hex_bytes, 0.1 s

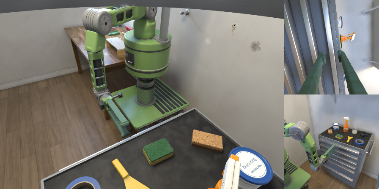R -73 595 504, 51 0 -86, 0 -100 0, 52. Camera 1511, 1 62 79, 100 -2 0

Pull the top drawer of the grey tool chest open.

7FC800864800800800A17
